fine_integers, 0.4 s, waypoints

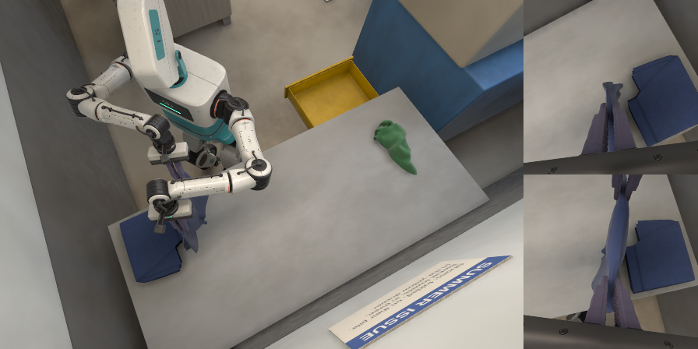R 367 180 1121, 30 23 -93, 60 -80 -1, 11. L 514 291 1118, 20 15 -97, 60 -80 0, 9. Base. Camera 508 635 2154, -28 -18 -94, -49 87 -2
36703,17975,112052,-28159,-9339,-5454,1067,51392,29081,111763,-28868,-9597,-3683,920,0,0,0

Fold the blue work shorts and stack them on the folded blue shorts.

38492,16544,111831,-27163,-11324,-5242,555,51369,29728,111598,-27824,-11749,-3611,594,-24,0,0
